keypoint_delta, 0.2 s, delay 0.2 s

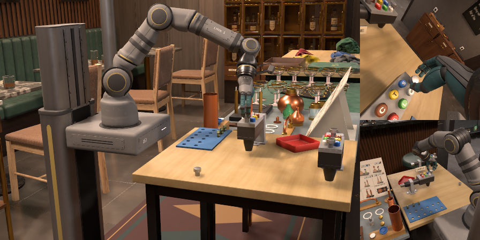R 204 344 1383, 0 100 0, -30 0 -95, 26, tips 13 20 105, 20 59 105, 5 58 105. Base. Camera 488, -1 25 97, 100 3 0

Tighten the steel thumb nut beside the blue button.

R500498501456499487541500513t500500500i500500500m500500500
